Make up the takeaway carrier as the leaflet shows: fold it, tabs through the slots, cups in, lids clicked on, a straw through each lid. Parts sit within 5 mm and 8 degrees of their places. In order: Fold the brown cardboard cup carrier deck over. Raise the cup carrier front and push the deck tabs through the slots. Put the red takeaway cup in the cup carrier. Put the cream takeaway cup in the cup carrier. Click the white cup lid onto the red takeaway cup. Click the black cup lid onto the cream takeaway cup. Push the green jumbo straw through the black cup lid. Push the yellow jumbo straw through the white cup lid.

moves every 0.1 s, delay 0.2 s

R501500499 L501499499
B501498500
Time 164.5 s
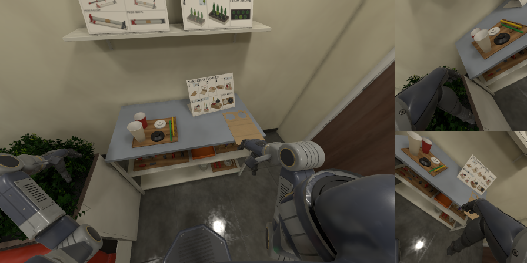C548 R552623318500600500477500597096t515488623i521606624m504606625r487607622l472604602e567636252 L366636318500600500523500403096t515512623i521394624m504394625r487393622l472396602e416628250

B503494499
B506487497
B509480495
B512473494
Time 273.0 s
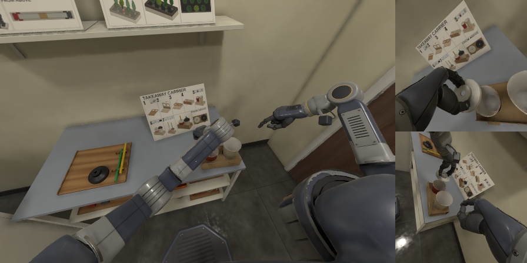C548 R587612348500600500416500554000t533578595i529610622m506540564r490537559l478537555e617589266 L515638351500600500548500412040t515481624i524427626m506426626r490460563l479460557e469612281

L507511499t500496499
L501509499t500494499i499502499m500502499r500500499l501499499
L499506499i499503499m500503499r500499498l501499498
L499504498t500493499r500500497
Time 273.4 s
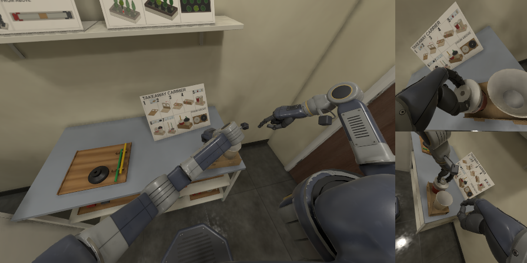C548 R587612348500600500416500554000t533578595i529610622m506540564r490537559l478537555e617589266 L520643351500600500548500412039t515481624i524427626m507426626r490460564l479461557e472612281

Lt501491499i500504499m500504499r500500497l500500498
Lt501490499i500505500m500505499r500500497l500500498
L499499499r500500497l500499498
Lr500499497l500499498
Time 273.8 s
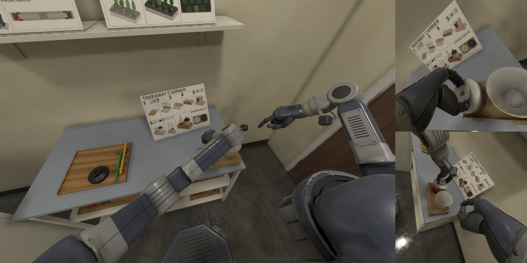C548 R587612348500600500416500554000t533578595i529610622m506540564r490537559l478537555e617589266 L520644351500600500548500412039t515481624i524427625m507426625r490459560l479460555e472612281

Lt501491499i499504499m500504499l500499498
Lt501493499i499503499
L499500499t501495499i500502499m500503499r499499501l500500501
L500503497501500502500r500500502
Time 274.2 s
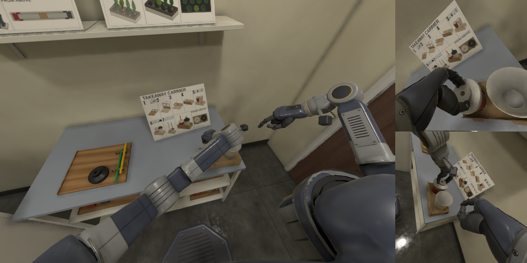C548 R587612348500600500416500554000t533578595i529610622m506540564r490537559l478537555e617589266 L520644351500600500548500412040t515482624i523427626m507426626r490459557l478459552e472612281

L500505496502500504500t500492499i500503500m500504499r500500502l501501502
L499506497502500504500t500489499i499505500m500505499r500499500l501500500
L499506498t500488498i499505499r500499498l500500498
L499507499
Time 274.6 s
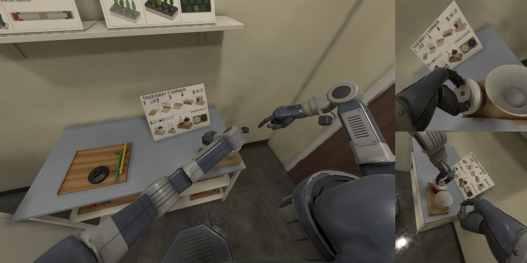C548 R587612348500600500416500554000t533578595i529610622m506540564r490537559l478537555e617589266 L520646351496600502548504412041t515482624i524426626m507425626r490458559l479459554e472612280

L499506499t501491499r500499498l500499498
L499506499
L499506499t501490499
L499505498
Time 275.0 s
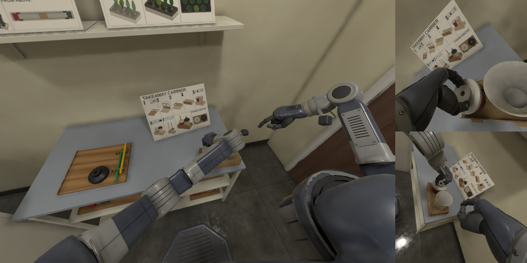C548 R587612348500600500416500554000t533578595i529610622m506540564r490537559l478537555e617589266 L520650351495600502548504412041t515482624i524427625m507425626r490457557l478458551e472613279

L499507498
L499509499
L498511498
hold
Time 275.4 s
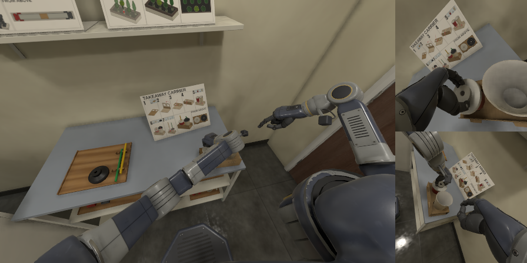C548 R587612349500600500416500554000t533578595i529610622m506540564r490537559l478537555e617589267 L521650351496600503548504412041t514482624i524427625m507425626r490457557l478458551e472613280

hold
L498508498t501492499i500504500m500504499
L498505498t501497500i500501500m500502500
L498503498t500501500i500499500m500499500
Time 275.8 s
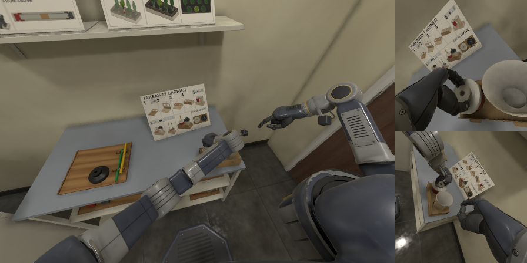C548 R587612349500600500416500554000t533578595i529610622m506540564r490537559l478537555e617589267 L521650351497600502548503412041t514481624i524426625m507425626r490457557l478458551e472613280

L498501498t500502500i500498500m500498500
L498499498t500504500i500497500m500497500
L498497498t500505500i500496500m500496500
L495490497t501510500i500491500m500491500r500500503l501502502
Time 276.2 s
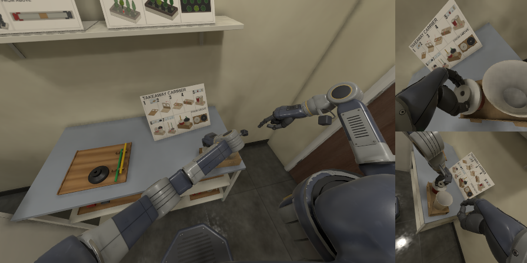C548 R587612348500600500416500554000t533578595i529610622m506540564r490537559l478537555e617589266 L520650351496600502548503412045t514483624i524424625m507423626r490457557l478458551e472613279

L489483497500501500500t501508500m500493500r500502506l500501503
L475483495500503500500t501504500r500501503l500502506
L462488493500504500500i500498500r500503504
L453494491500504499500r500502504l500500503
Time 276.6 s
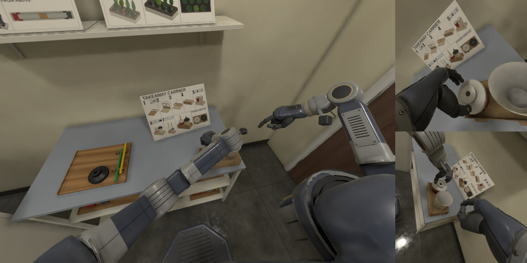C548 R587612348500600500416500554000t533578595i529610622m506540564r490537559l478537555e617589266 L515645350496600502546504411062t515492624i524416625m507415626r490458561l478460555e468615279

L449498490500505499500l500500502
L447501490500505500500
L447502491499505500500r500499501e468517478
L448503491499505500500l501500501e471515477
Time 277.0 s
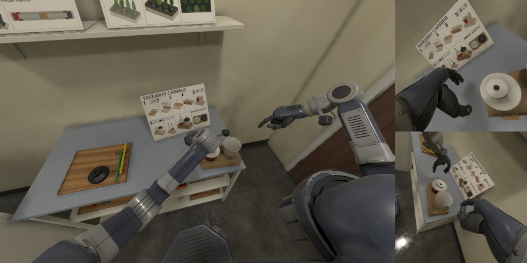C548 R587612348500600500416500554000t533578595i529610622m506540564r490537559l478537555e618589266 L494643346497600503539503408062t515492624i524415626m507415626r490460565l478461558e453625271

L448503491500505500500
L447503490500505500500
L447502490499505500500
L447502490499505500500
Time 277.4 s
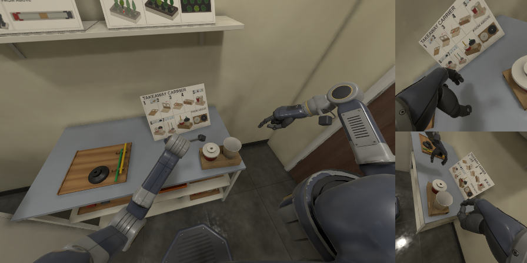C548 R587612348500600500416500554000t533578595i529610622m506540564r490537559l478537555e618589266 L471645343498600502532503405062t515492624i524415626m507415626r490460566l479461559e442632259

L447502491500505500500
L448502491500505500500
L448502491500505500500
L447503491500505500500
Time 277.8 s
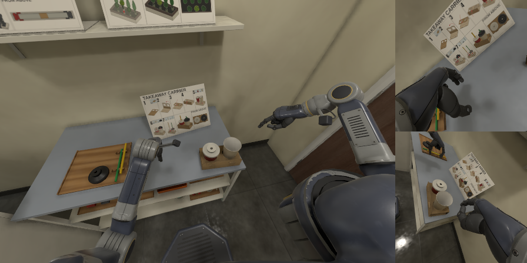C548 R588612348500600500416500554000t533578595i529610622m506540564r490537559l478537555e618589266 L448646340498600501525502403062t515492624i524415626m507415626r490460566l479461559e438635248

L447503490500505500500
L447502490500505500500
L447502490499505500500
L447502491499505500500
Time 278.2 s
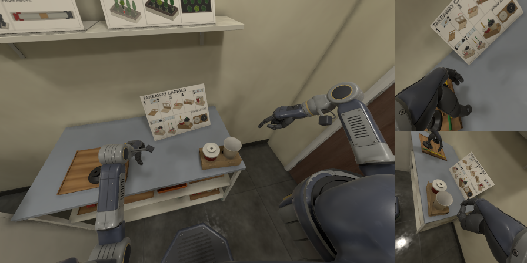C548 R588612348500600500416500554000t533578595i529610622m506540564r490537559l478537555e618589266 L425647336499600502517502401062t515492624i524415626m507415626r490460566l479461559e437636244

L447502491500505500500
L447502491500505500500
L447502490500505500500
L448502490500505500500
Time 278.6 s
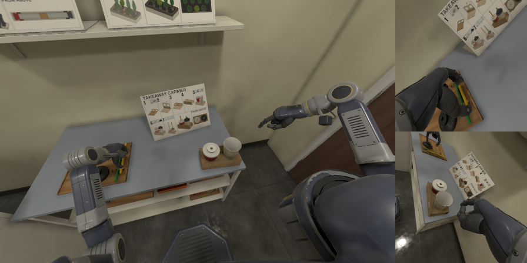C548 R588612348500600500416500554000t533578595i529610622m506540564r490537559l478537555e618589266 L403648333499600501510501400062t515492624i524415626m507415626r490460566l479461559e432635246

L448503490500505499500
L448503491500505499500
L450502491500505500500e471487508
L461501492500504501500
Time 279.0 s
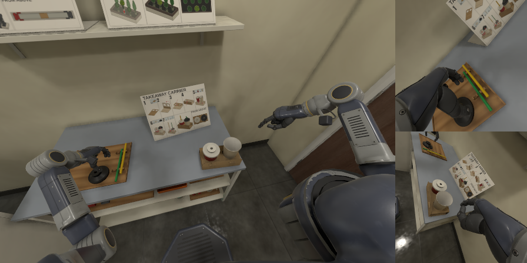C548 R588612348500600500416500554000t533578595i529610622m506540564r490537559l478537555e618589266 L380650330500600501502501400062t515492624i524415626m507415626r490460566l479461559e422631250

L474500494500502500500
L486500497500501500500
L494500498
L498500499
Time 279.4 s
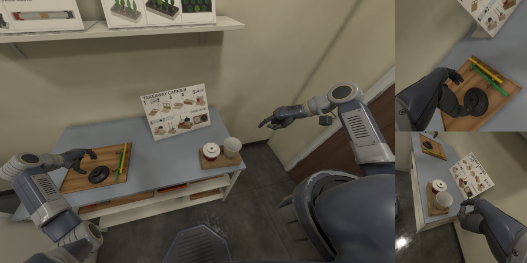C548 R588612348500600500416500554000t533578595i529610622m506540564r490537559l478537555e618589266 L368650328500600500497500400062t515492624i524415626m507415626r490460566l479461559e415627252

hold
hold
hold
L498510499
L496521499
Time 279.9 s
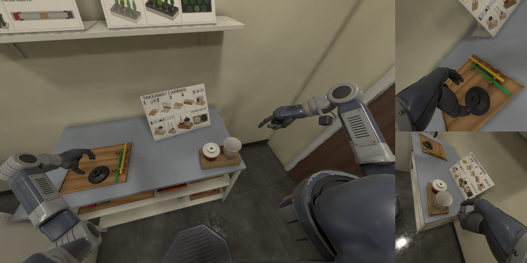C548 R588612348500600500416500554000t533578595i529610622m506540564r490537559l478537555e618589266 L367650328500600500497500400062t515492624i524415626m507415626r490460566l479461559e414627252

L494530500
L494533500
L496531500
L498526499
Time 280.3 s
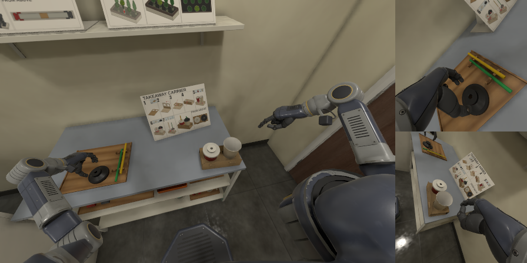C548 R588612348500600500416500554000t533578595i529610622m506540564r490537559l478537555e618589266 L365662328500600500497500400062t515492624i524415626m507415626r490460566l479461559e415628251

L500519499
L500512499
L500505499
hold
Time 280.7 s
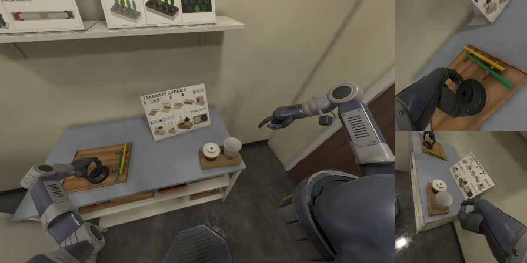C548 R588612348500600500416500554000t533578595i529610622m506540564r490537559l478537555e618589266 L364671328500600500497500400062t515492624i524415626m507415626r490460566l479461559e417629251

L500500499
hold
Lt500495500i500504500m500505499
Lt500488500i500512500m500512499
Lt500495500i500502500m500502500
Li500502500m500502500
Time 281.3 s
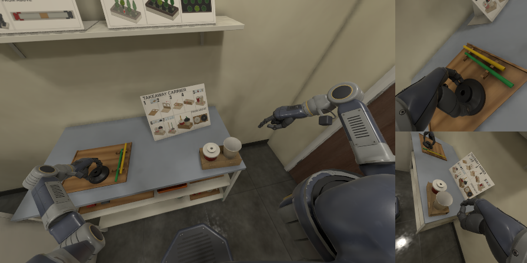C548 R588612348500600500416500554000t533578595i529610622m506540564r490537559l478537555e618589266 L364671328500600500497500400052t515487624i524420626m507420625r490460566l479461559e417629251

Lt500497500i500504500m500504500
Li500505500m500505500
Lt500496500i500504500m500504500
Lm500501500
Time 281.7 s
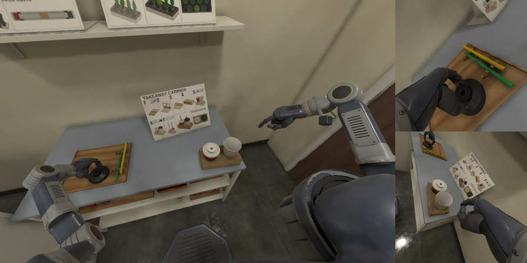C548 R588612348500600500416500554000t533578595i529610622m506540564r490537559l478537555e618589266 L364671328500600500497500400044t515483624i524424626m507425625r490460566l479461559e417629251

Lt500493499i499504499m500503499r500500498l500500498
Lt501491499i499505499m499504499r500500497
Li499504499l500500497
L500499499t501490499i500505499m500505499r500500497
L500496499i500506499r500500497l501499498
L502490499l501499498
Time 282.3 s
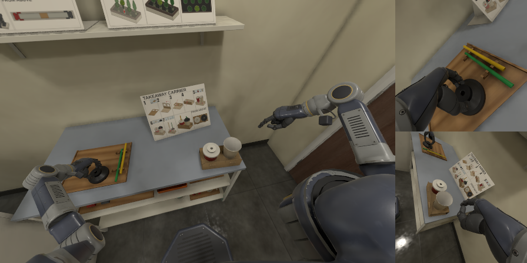C548 R588612348500600500416500554000t533578595i529610622m506540564r490537559l478537555e618589266 L364671328500600500497500400041t515482624i524426625m506426625r491460562l479460556e417629251

L506483500r499500497l500499498
L516478502500501500500
L528476503r500499497l500500498
L539479505
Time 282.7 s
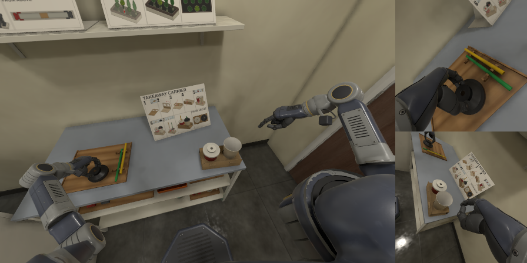C548 R588612348500600500416500554000t533578595i529610622m506540564r490537559l478537555e618589266 L368665328500600500497500400040t515481625i524427625m507427625r490460559l479459554e418629250

L547483506r500499498l500499498
L552486507500501500500
L554488507t500493499i499504500r499499499
L554489507500501499500i499503500m500503500
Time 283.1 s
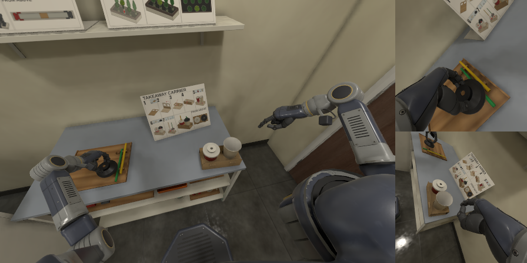C548 R588612348500600500416500554000t533578595i529610622m506540564r490537559l478537555e618589266 L387657331499600500496500400039t515481625i524427625m507427625r490459557l478458552e426633248

L553489507t500494499m500502500r500499500
L553489507t500495499r500500501l501501501
L553488507500501500500t500497499i500502499m500501499r500500502l501501502
L553488507t500498500r500501503
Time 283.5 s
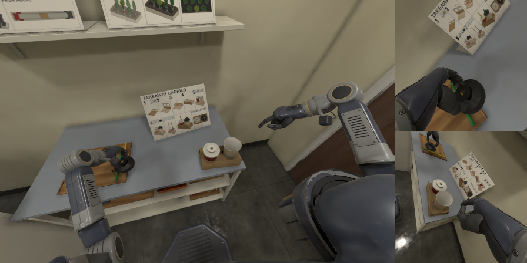C548 R588612348500600500416500554000t533578595i529610622m506540564r490537559l478537555e618589266 L411652334500600500495500400039t515481624i523427626m507427626r490458557l478458552e433635245

L553489507500501499500i500501500r500501503l500501502
L554489507t500493499i500503500m500503499r500500502
L553488507500501500500t501490499i500504500r500499499l500500499
L553488507500501500500i500505499m499504499r500499498
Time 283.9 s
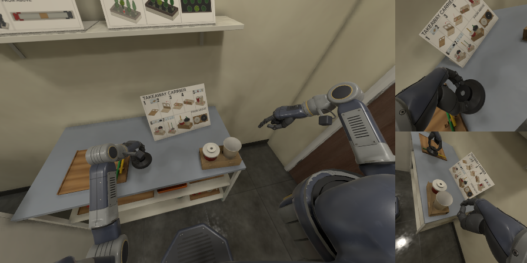C548 R588612348500600500416500554000t533578595i529610622m506540564r490537559l478537555e618589266 L435647338500600500494500400040t515481624i524427625m507427625r490459560l478460554e436636246

L553489507r500499497l501499498
L553488507500501499500t500493499m500504500l500499499
L553488507t500495499i499503500m500503500r500500499e502492525
L553488507500501500500t500496499m500502500r500500501l500500501e504490527
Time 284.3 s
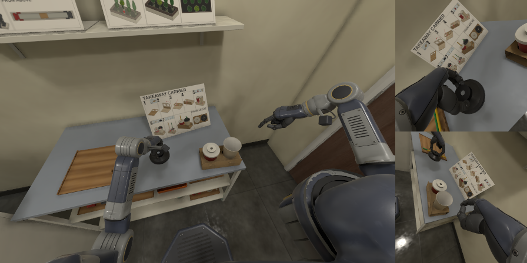C548 R588612348500600500416500554000t533578595i529610622m506540564r490537559l478537555e618589266 L458642341500600500493500400038t515480625i524427625m506427625r490458557l479459552e438634253

L553489507t501497500i500502500m500501500r500501503l501501502
L554488507t501497500r500501503l501501503
L553488507501501499500t500498500i500501500r500501503
L553488507r500501503l500501502
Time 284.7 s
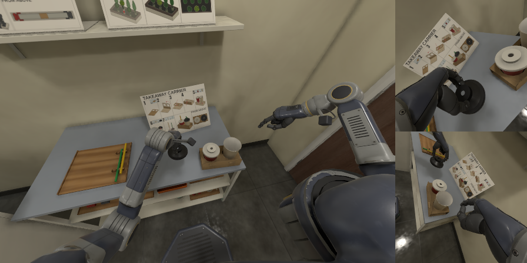C548 R588612348500600500416500554000t533578595i529610622m506540564r490537559l478537555e618589266 L482637344500600500492500400039t515481625i524427626m506427625r490459560l479460554e442629265

L553488507500501500500m500501500l500501502
L553488507500501500500t500498500r500500502
L553488506l500500502
L553488506501501499500
